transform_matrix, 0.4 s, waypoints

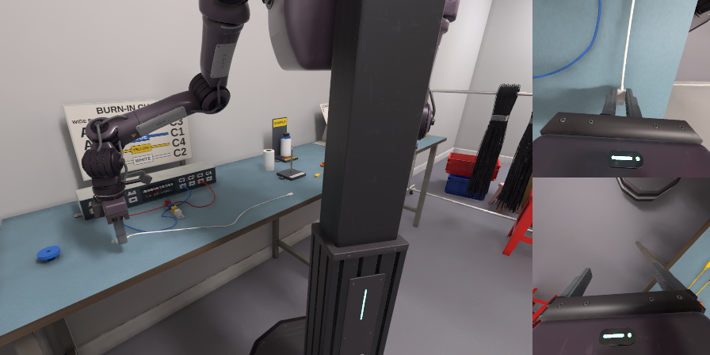R 348 -423 895, 0 0 -100, 42 91 0, 110. L 122 541 829, 1 0 -100, -91 -42 -1, 15. Base. Camera -533 278 1230, 91 -18 -37, -20 -98 -1
right matrix: -0.909 0.417 -0.002 0.348 0.417 0.909 0.001 -0.423 0.003 0.000 -1.000 0.895; gripper: 0.110
left matrix: 0.421 -0.907 0.007 0.122 -0.907 -0.421 0.003 0.541 0.000 -0.007 -1.000 0.829; gripper: 0.015
base: 0.000 0.000 0.000

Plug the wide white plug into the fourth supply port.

left matrix: -0.052 -0.999 0.007 0.169 -0.999 0.052 -0.002 0.572 0.002 -0.007 -1.000 0.869; gripper: 0.000
